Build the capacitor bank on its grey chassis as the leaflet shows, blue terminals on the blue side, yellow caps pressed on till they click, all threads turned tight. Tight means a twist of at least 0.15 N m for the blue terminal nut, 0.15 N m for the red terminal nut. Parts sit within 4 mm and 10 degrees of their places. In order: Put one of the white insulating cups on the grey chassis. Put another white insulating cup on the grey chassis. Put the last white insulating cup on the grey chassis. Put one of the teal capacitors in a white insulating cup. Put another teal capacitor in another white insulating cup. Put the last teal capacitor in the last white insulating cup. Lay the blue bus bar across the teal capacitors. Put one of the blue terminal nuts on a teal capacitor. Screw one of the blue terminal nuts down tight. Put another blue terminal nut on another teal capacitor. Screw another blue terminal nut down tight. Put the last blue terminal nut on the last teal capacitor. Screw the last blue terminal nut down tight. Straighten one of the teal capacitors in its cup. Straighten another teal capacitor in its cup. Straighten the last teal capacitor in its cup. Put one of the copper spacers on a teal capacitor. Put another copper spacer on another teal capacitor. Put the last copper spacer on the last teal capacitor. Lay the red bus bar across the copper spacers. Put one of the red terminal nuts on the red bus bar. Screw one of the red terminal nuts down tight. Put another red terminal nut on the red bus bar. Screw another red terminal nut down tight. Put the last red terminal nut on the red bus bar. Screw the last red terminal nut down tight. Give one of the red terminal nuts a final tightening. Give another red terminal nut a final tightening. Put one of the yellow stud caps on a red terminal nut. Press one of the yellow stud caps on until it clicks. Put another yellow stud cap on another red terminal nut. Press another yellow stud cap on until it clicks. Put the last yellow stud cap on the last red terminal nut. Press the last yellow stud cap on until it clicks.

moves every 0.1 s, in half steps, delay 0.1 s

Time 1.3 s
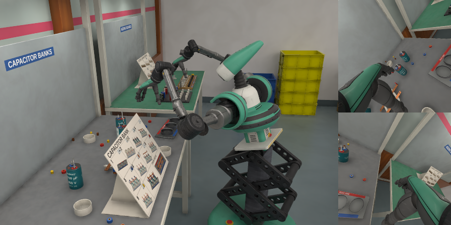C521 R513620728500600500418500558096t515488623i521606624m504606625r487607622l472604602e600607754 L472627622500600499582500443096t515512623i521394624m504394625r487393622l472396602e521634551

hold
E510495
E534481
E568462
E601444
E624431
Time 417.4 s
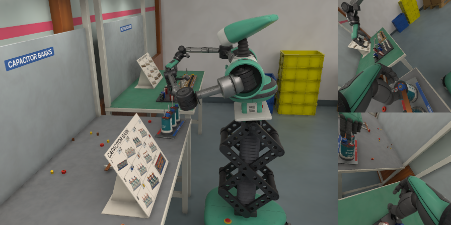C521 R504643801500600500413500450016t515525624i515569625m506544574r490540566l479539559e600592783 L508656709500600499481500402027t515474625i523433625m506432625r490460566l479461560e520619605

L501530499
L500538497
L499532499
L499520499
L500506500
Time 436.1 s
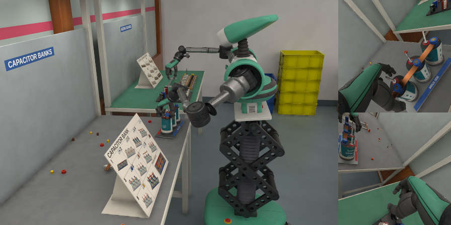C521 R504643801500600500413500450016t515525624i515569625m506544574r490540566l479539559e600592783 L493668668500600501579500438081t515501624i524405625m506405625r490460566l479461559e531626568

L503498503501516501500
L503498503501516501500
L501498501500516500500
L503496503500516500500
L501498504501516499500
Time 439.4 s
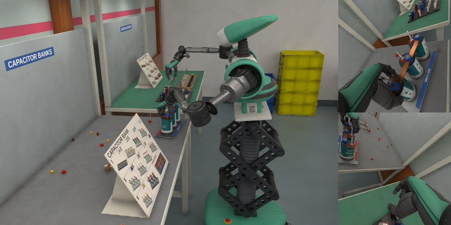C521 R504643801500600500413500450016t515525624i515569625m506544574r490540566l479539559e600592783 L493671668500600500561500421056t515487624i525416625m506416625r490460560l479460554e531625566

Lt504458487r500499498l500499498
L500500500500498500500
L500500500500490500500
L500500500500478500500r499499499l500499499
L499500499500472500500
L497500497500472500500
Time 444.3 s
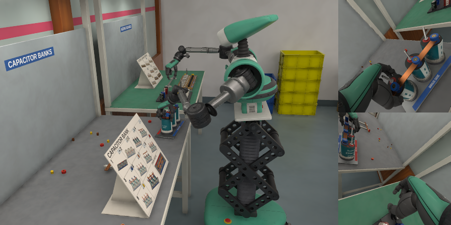C521 R504643801500600500413500450016t515525624i515569625m506544574r490540566l479539559e600592783 L493671667500600500581500442056t515487624i524416625m506417625r490460561l479460555e531628569

hold
Lr500499498l500499498
L501500501499502501500
L501500501499514501500
L503500503500524500500r499499499l500499499
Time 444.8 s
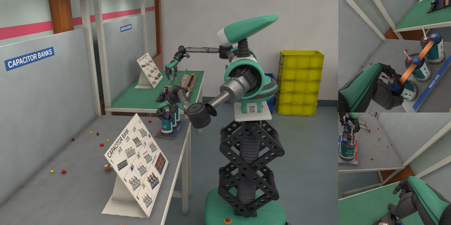C521 R504643801500600500413500450016t515525624i515569625m506544574r490540566l479539559e600592783 L493671667500600500581500441056t515487624i524416625m507417625r490459557l479460552e531628569

L501500501500520500500
hold
Lt500457487m500521494r500499499
L504500502
Lt498457487r500499499
L504500502501506499500
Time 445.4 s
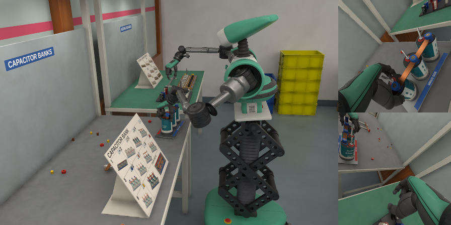C521 R504643801500600500413500450016t515525624i515569625m506544574r490540566l479539559e600592783 L492671667500600499574500433056t519487624i523416625m506418625r490457556l478459551e531627568

L504500502501510499500
L504500502500510500500
hold
Lt497458487
L504500502
hold
L504500502500508500500t496458487
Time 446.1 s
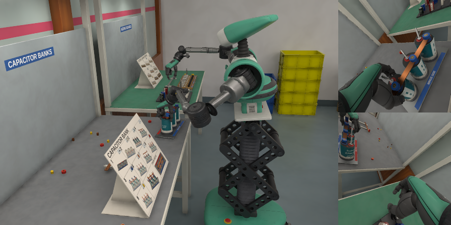C521 R504643801500600500413500450016t515525624i515569625m506544574r490540566l479539559e600592783 L492671667500600500572500430056t518487624i523416625m505418625r490457556l478459551e532626568

L504500502500510500500
hold
L504500502500506500500t495458487
hold
hold
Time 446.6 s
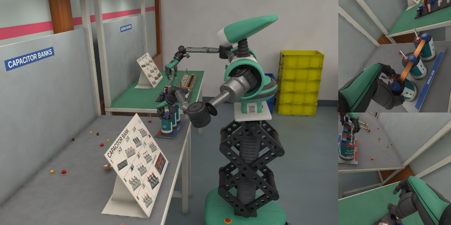C521 R504643801500600500413500450016t515525624i515569625m506544574r490540566l479539559e600592783 L492671668500600499569500428056t518487624i523416625m505418625r490457556l478459551e531626567

Lt497468493i500519498m501516497
Lt498489499i500506500m500506499
Lt500501500i500499500m500499500
Lt500501500i500499500m500499500
Lt500501500i500498500m500498500
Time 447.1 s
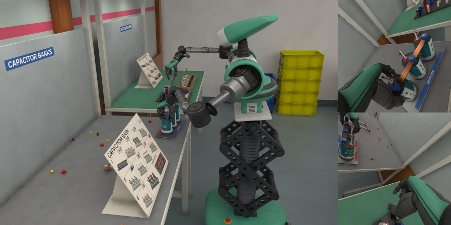C521 R504643801500600500413500450016t515525624i515569625m506544574r490540566l479539559e600592783 L492671668500600500569500427059t518489625i523414625m505416625r490457556l478459551e531626567

Lt500501500i500498500m500498500
Lt500506500i500495500m501495500r500501501l500501501
Lt499511500i500490500m501489500r500503503l500501504
Lt498509500i500493500m501491500r500502506l500501503
Lt498504500i501498500m501497500r500501504l501501505
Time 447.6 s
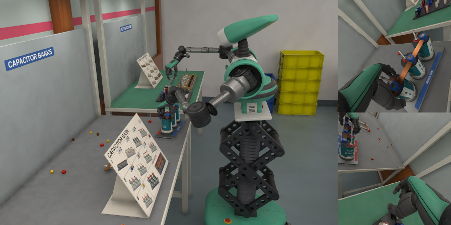C521 R504643801500600500413500450016t515525624i515569625m506544574r490540566l479539559e600592783 L493671668500600499568500427077t517498625i523405626m506407626r490460558l478460554e532626567

Lt498500500i501502500m501502500r500500503l501501504
Li500503500r500500502l501501504
Lr500500502l500500502
Lt500499500r500500502
Lr500500502l500500501
Lr500500502
hold
L500494500
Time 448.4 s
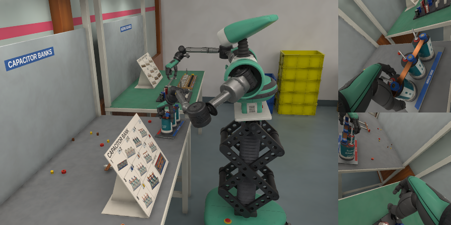C521 R504643801500600500413500450016t515525624i515569625m506544574r490540566l479539559e600592783 L493671668500600499568500427077t515499625i523407625m507407626r490460565l478461560e532626567

L500472500
L501444499
L501420499
L501412499
L501420501
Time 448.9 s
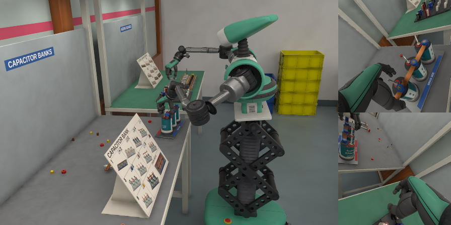C521 R504643801500600500413500450016t515525624i515569625m506544574r490540566l479539559e600592783 L493659667499600500568500427077t515499625i523407625m507407626r490460566l478461560e529621567

L501438501
L500466500
hold
hold
L500500500
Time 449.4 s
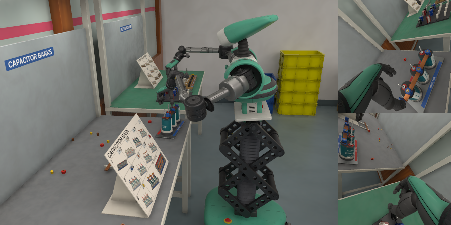C521 R504643801500600500413500450016t515525624i515569625m506544574r490540566l479539559e600592783 L493649668500600500568500427077t515499625i523407625m507407626r490460566l478461560e528619568

Lt500501500i499498500m499506499
Lt500506500i497494500m498523491
Lt500510499i494490499m499543470
Lt500511498i493490498m501539456
Lm502521465
Lt500504499
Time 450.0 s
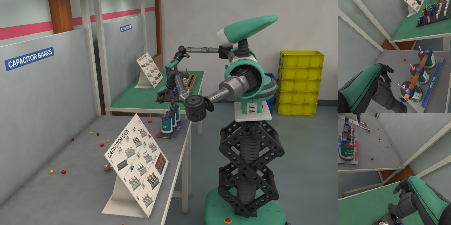C521 R504643801500600500413500450016t515525624i515569625m506544574r490540566l479539559e600592783 L493649668500600500568500427071t515511623i516395624m506455582r490460566l478461560e528619568

Lm500502493
Lm500500495
Lm500500497
hold
hold
L501488499
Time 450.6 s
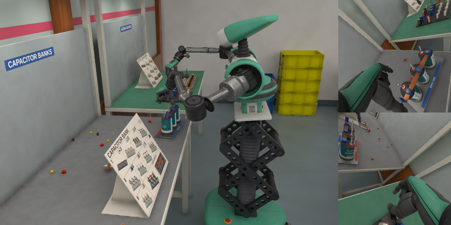C521 R504643801500600500413500450016t515525624i515569625m506544574r490540566l479539559e600592783 L493649668500600500568500427072t515512623i515394624m506457574r490460566l478461560e528619568

L501478499
L500472500
L500476500
hold
hold
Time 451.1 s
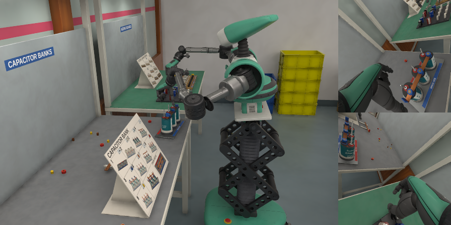C521 R504643801500600500413500450016t515525624i515569625m506544574r490540566l479539559e600592783 L493644668500600500568500427072t515512623i515394624m506457574r490460566l478461560e527617569

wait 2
B501501497
B502503487
B505506473
B508510459
B511513447
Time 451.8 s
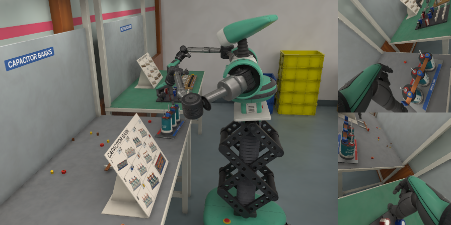C521 R508643803500600500412500453016t515525624i515569625m506544574r490540566l479539559e603592782 L493644671500600500566500425072t515512623i515394624m506457574r490460566l478461560e523617571

B513515436
B515516428
B517518423
B517518421
B516518421
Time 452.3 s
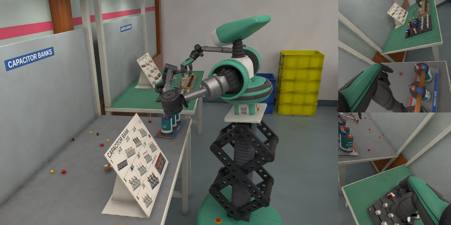C521 R539643818500600500403500477016t515525624i515569625m506544574r490540566l479539559e629592772 L491644693500600500545500410072t515512623i515394624m506457574r490460566l478461560e492617592

B515517425
L502498501 B514516431
Le498492499 B513514440
B510511451
B507508464
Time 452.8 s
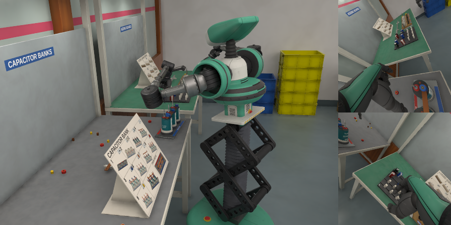C521 R570642823500600501400500500016t515525624i515569625m506544574r490540566l479539559e644592760 L494644713500600500523500403072t515512623i515394624m506457574r490460566l478461560e475616611

B504505479
hold
hold
hold
hold
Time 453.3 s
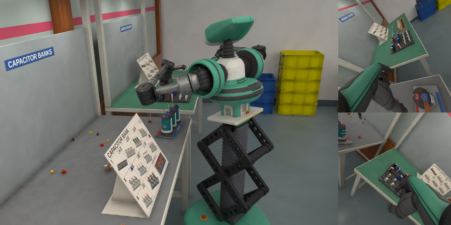C521 R579643824500600500400500507016t515525624i515569625m506544574r490540566l479539559e649592756 L496644719500600500516500401072t515512623i515394624m506457574r490460566l478461560e469616618

hold
hold
R500498500 L500498500
R501496498e502508501 Le497504503
Re502516501 L500496500e495510505
Re502524501 L501498498e494518509
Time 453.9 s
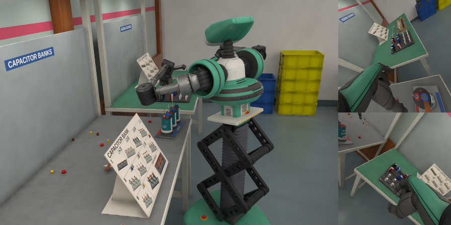C521 R579642824500600501400500507016t515525624i515569625m506544574r490540566l479539559e650593756 L496644719499600500516500401072t515512623i515394624m506457574r490460566l478461560e469617619

Re501528502 Le491522510
Re501534502 Le490526514
R502496501e501538502 Le487528517
Re501540504 Le487528519
Re498544506 Le486532521
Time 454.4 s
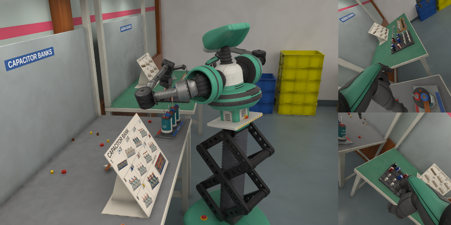C521 R579642824500600501400500507016t515525624i515569625m506544574r490540566l479539559e650602757 L496644719500600500517500401072t515512623i515394624m506457574r490460566l478461560e466623622

Re497544505 Le486532521
Re496544507 L501498498e488530522
R501498498e496540507 L501498498e488528522
R501500498e494536507 Le489526520
Re494532507 L500502500e491522518
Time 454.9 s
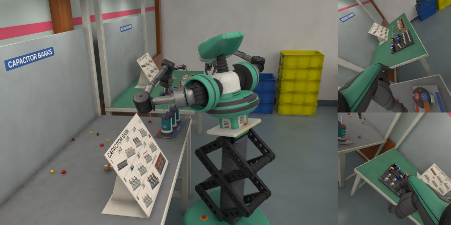C521 R579642824500600501400500507016t515525624i515569625m506544574r490540566l479539559e649611758 L496643719500600500517500401072t515512623i515394624m506457574r490460566l478461560e464630626

Re495524505 Le494516515
R500502500e497518503 Le495512511
Re497510503
hold
hold
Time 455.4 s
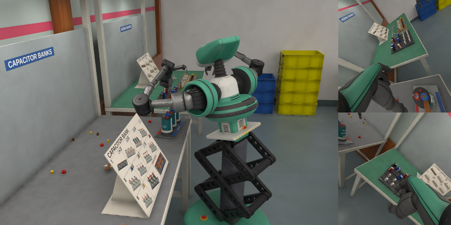C521 R579642824500600501400500507016t515525624i515569625m506544574r490540566l479539559e648617759 L496643719500600500517500401072t515512623i515394624m506457574r490460566l478461560e462634630

R501502498
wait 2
E502500
R500500500 E516502
E543506
E578511
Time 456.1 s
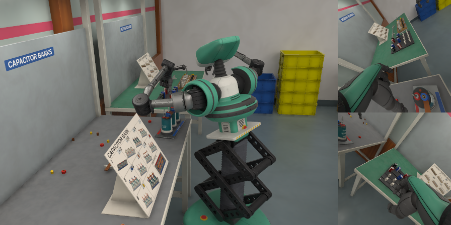C521 R579643824500600500400500507016t515525624i515569625m506544574r490540566l479539559e648617759 L496643719500600500517500401072t515512623i515394624m506457574r490460566l478461560e462634630

E611517
E637520
E650523
E651522
E638521
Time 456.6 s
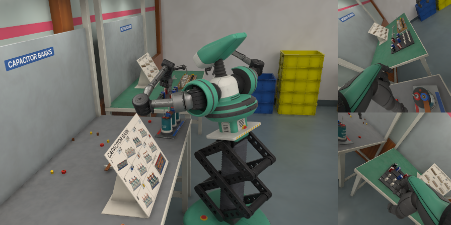C521 R579643824500600500400500507016t515525624i515569625m506544574r490540566l479539559e648617759 L496643719500600500517500401072t515512623i515394624m506457574r490460566l478461560e462634630

E613517
E578512
hold
hold
hold
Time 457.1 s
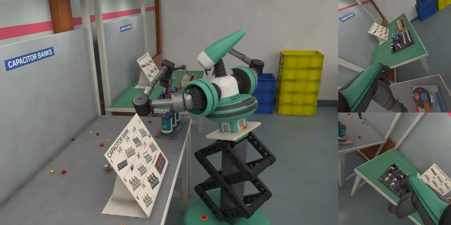C521 R579643824500600500400500507016t515525624i515569625m506544574r490540566l479539559e648617759 L496644719500600500517500401072t515512623i515394624m506457574r490460566l478461560e462634630

hold
hold
hold
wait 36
L500470500500496502500t500489502i500511502
L498438500501490504500t500484502i500516502
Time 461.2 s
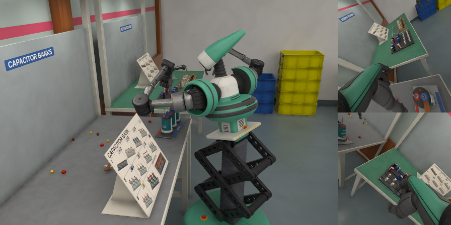C521 R579643824500600500400500507016t515525624i515569625m506544574r490540566l479539559e648617759 L496643719500600500517500401071t515512623i515395624m506457574r490460566l478461560e462634630

L496410501503484504500t500485501i500516501
L492400499503482504500t500489500i500512500
L484390501503480506500t500489500i500511500
L476386502505478505500t500487500i500512500e510418521
L468386504505478507500t500488500i500512500e511408504
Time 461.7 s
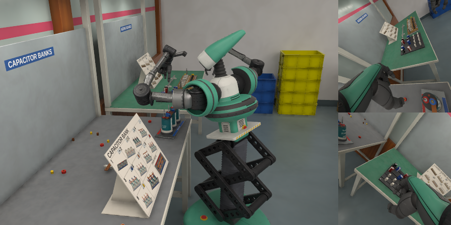C521 R579643824500600500400500507016t515525624i515569625m506544574r490540566l479539559e648617759 L493616720495600502533504406034t515487625i515421626m506457574r490460566l478461560e463618638

L462390505505476507500t500491500i500512500e517398495
L454394504505476505500t500491500i500506500e520412496
L444398504507476505500t500499499i500504499e524422496
L433406502507474507500t501485496i502518495m500500498r500500499l501500498e523434492
L427410501507474507500t500497500i500501500m500499500r500500501l501500500e524444496
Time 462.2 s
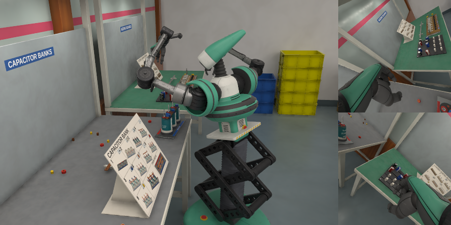C521 R579643824500600500400500507016t515525624i515569625m506544574r490540566l479539559e648617759 L481592721490599505550509414017t515477624i515433625m506457574r490460566l478461560e467599637

L420414498509474506500t501489498i501509498m500500499r500500499l500500499e522452500
L414422495509472506500t500504502i499492502m500500501r500500501l500500501
L407430491509472506500
L402438487509472506500
L399446484509472506500
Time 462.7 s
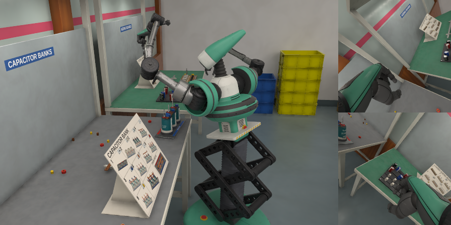C521 R579643824500600500400500507016t515525624i515569625m506544574r490540566l479539559e648617759 L459572720484598509569517429012t515472625i516434625m506456574r490460566l479461560e473587637

L397452480511470506500
L396456474511470506500
L393464469511470506500
L392470465513472506500
L393476461513472506500
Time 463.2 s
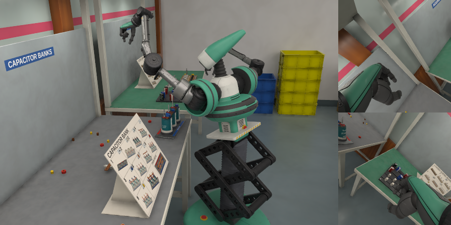C521 R579643824500600500400500507016t515525624i515569625m506544574r490540566l479539559e648617759 L433560714478597513583526451014t515474625i515433625m506456574r490460566l479461560e477582639

L394484454513470506500
L395492450513470506500
L396500444515470505500
L397508439515470505500
L401518435515470503500
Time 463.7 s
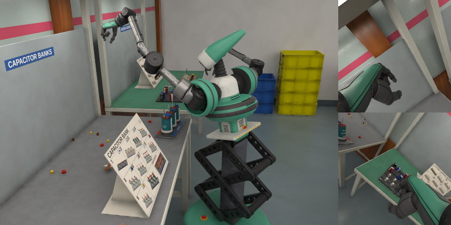C521 R579643824500600500400500507016t515525624i515569625m506544574r490540566l479539559e648617759 L403558700470594518592534480014t515474625i515433625m506456574r490460566l479461560e478581639

L406528432515470503500
L414538430515470503500
L420546429515472503500e464538450
L428558430517472503500e460544438
L434568429517472503500
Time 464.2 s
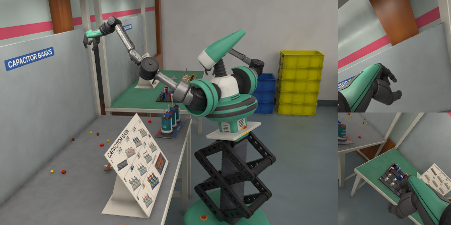C521 R579643824500600500400500507016t515525624i515569625m506544574r490540566l479539559e648617759 L381568682463590522593536509014t515474625i515433625m506456574r490460566l479461560e470588629

L443578433516472501500
L450584436516474501500
L457592443516474501500
L464598448518474499500
L469602453518474499500
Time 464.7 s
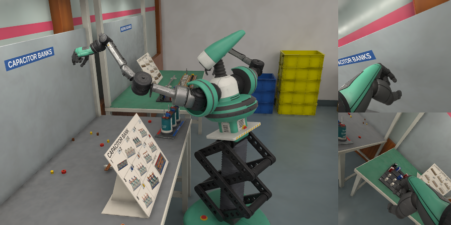C521 R579643824500600500400500507016t515525624i515569625m506544574r490540566l479539559e648617759 L369590667456586525587534535014t515474625i515433625m506456574r490460566l479461560e463604613

L472606456518474499500e495552448
L477608462518476499500e499544449
L482610467518476499500
L484614470518478499500
L485612474518478499500
